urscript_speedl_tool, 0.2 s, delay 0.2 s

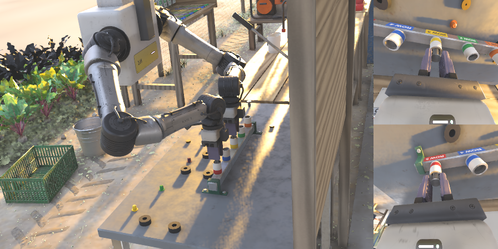R 14 712 1348, 0 100 0, 38 0 92, 20. L 87 713 1522, 0 100 1, 38 0 92, 20. Camera 837, -5 40 91, 99 12 0

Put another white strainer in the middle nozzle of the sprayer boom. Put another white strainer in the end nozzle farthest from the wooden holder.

speedl(in_tool([0.002, 0.001, 0.021, 0.00, 0.00, 0.00]), a=5) # right
rq_move(211) # right
speedl(in_tool([0.000, -0.001, 0.020, 0.00, 0.01, -0.02]), a=5) # left
rq_move(211) # left
